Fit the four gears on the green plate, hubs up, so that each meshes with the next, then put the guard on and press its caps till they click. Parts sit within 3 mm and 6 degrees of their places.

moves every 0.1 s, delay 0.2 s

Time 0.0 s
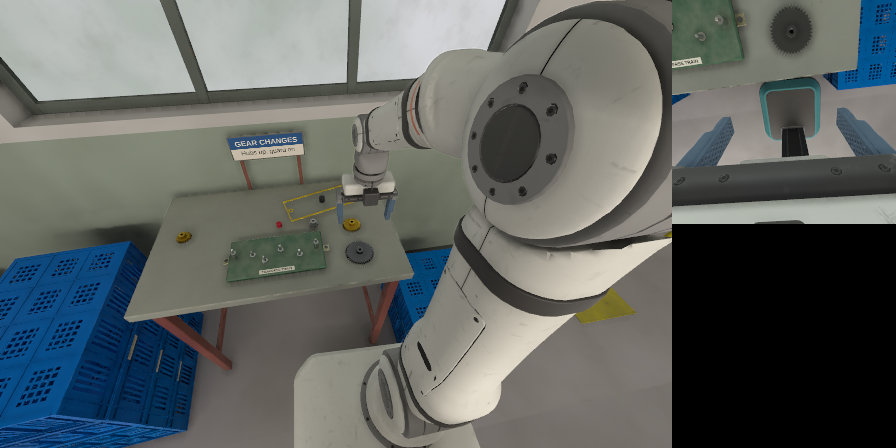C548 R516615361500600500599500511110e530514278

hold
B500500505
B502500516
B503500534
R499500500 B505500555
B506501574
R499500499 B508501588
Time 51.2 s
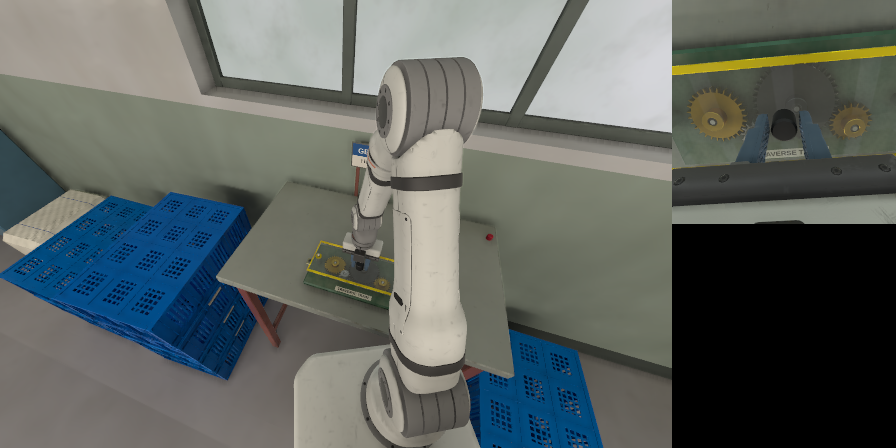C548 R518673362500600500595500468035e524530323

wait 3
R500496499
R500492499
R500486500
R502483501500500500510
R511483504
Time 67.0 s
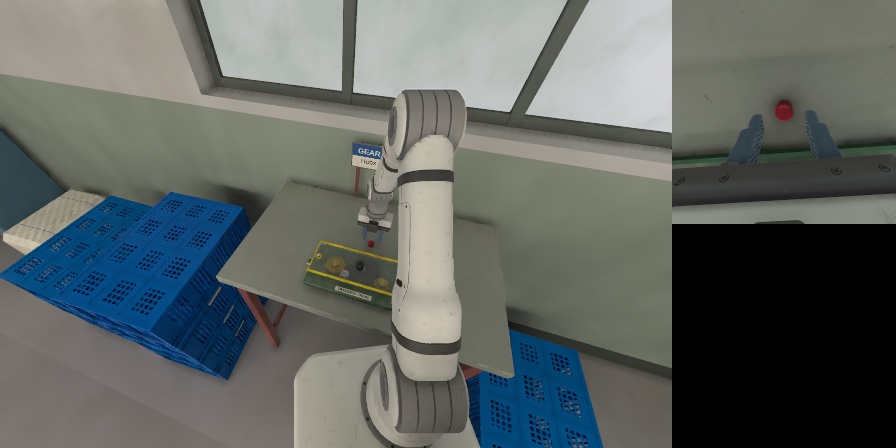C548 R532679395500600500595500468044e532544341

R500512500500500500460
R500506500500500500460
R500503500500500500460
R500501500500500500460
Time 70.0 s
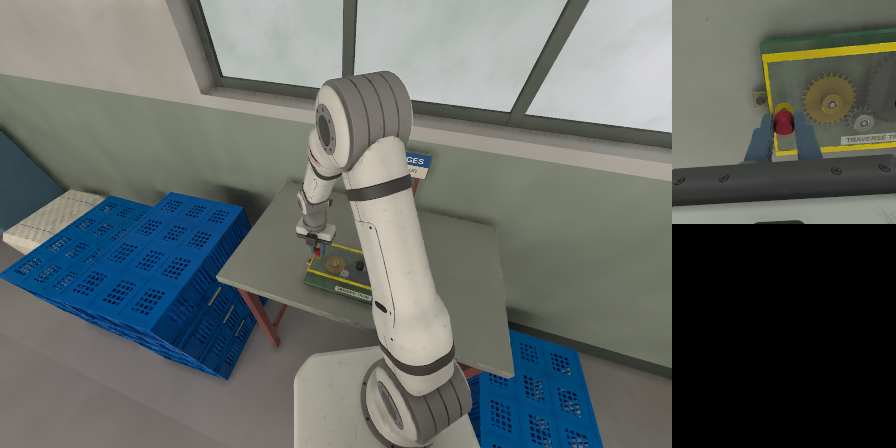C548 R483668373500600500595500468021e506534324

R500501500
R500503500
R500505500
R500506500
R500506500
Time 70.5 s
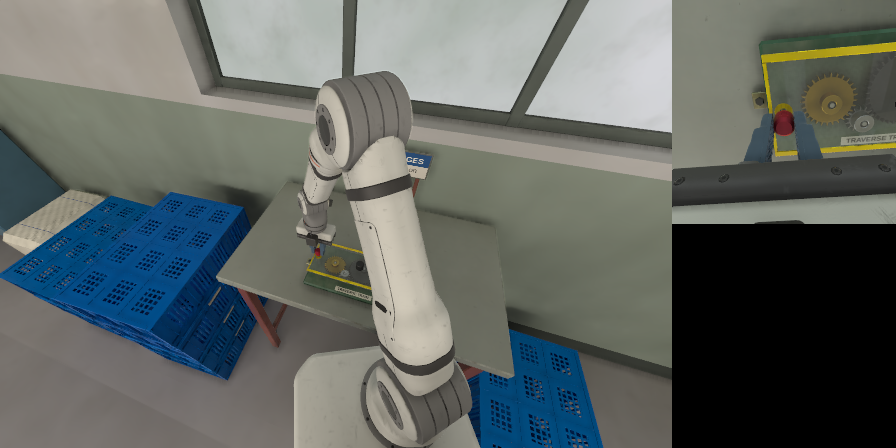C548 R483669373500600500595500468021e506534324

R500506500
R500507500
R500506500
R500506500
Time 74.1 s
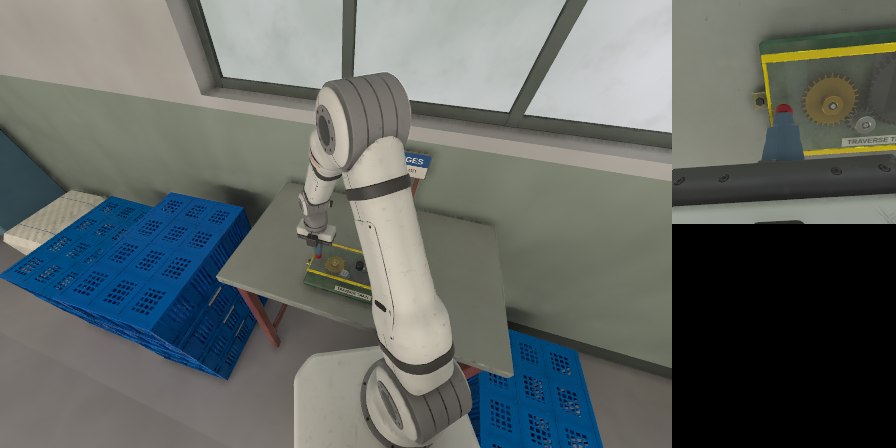C548 R483669374499600501595501468000e506534325

R500511500
R500506500
R500500500
R500496500
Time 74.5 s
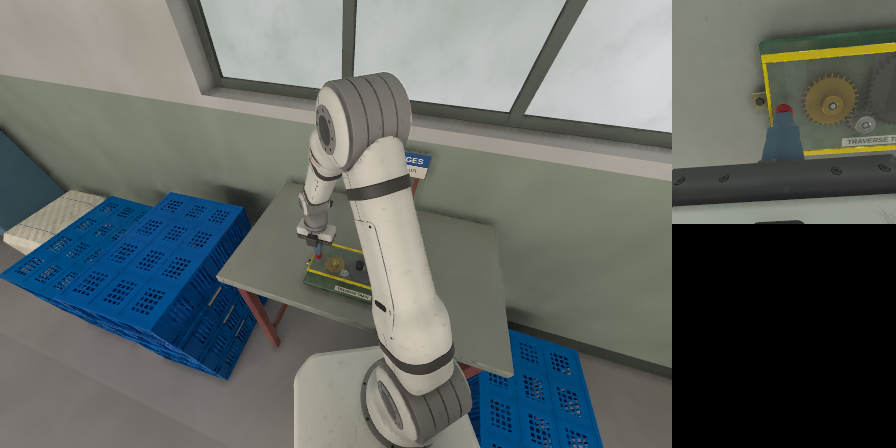C548 R483669374499600500595501468000e506534325

hold
hold
hold
R500494500500500500540
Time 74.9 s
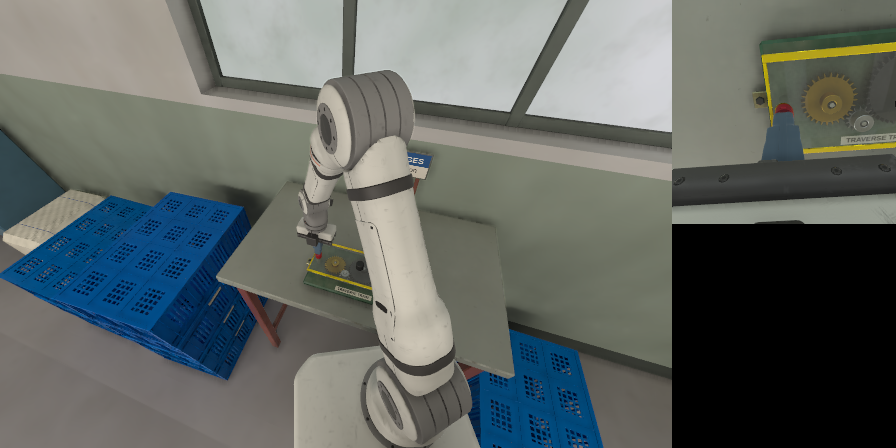C548 R483668373499600500595501468000e507534324

R500487500500500500540
R500474500500500500540
R500465500500500500539
R500459500
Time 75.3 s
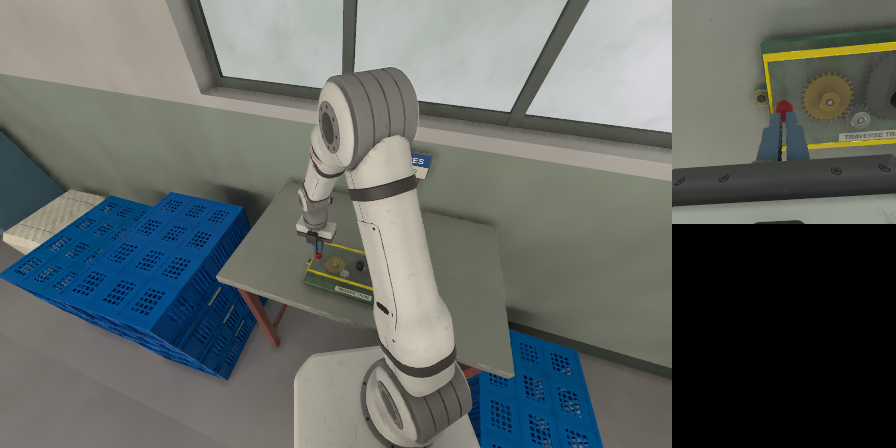C548 R484665373499600500595501468009e507532322

R500460500
R500469500
R500480500
R500491500
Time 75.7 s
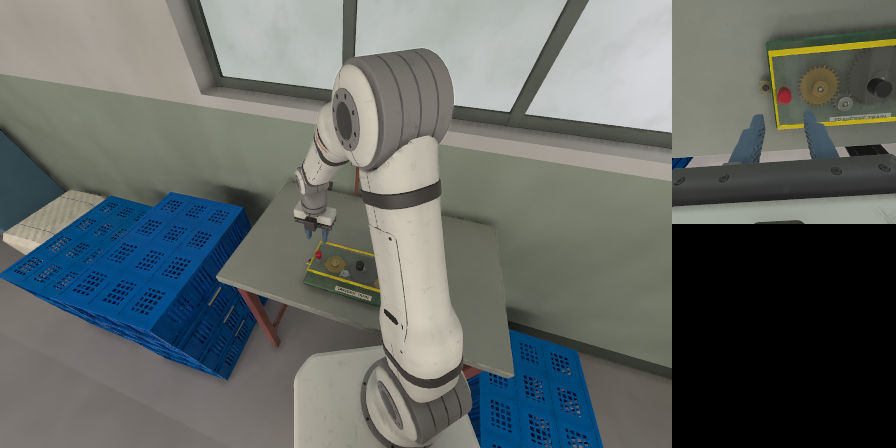C548 R483649373499600500595501468044e512526313

R500497500
hold
hold
hold
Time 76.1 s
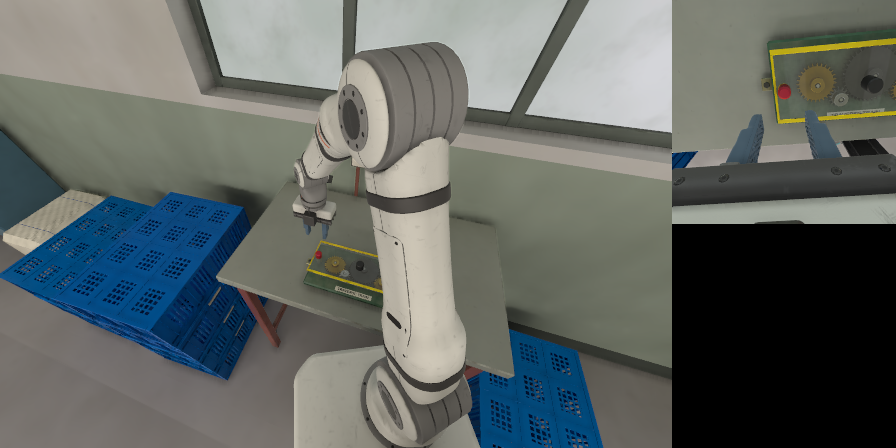C548 R484645373499600500595501468044e513524310

hold
hold
hold
hold
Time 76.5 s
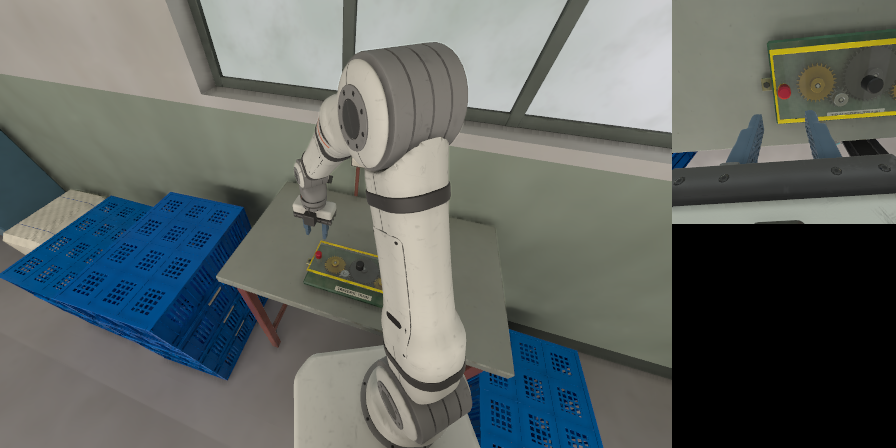C548 R484645373499600500595501468044e513524310

hold
hold
hold
hold
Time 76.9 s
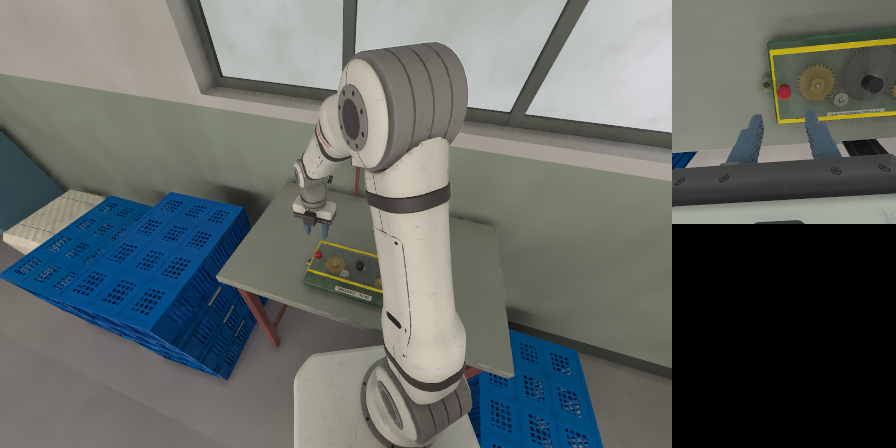C548 R484645373499600500595501468044e513524310

done
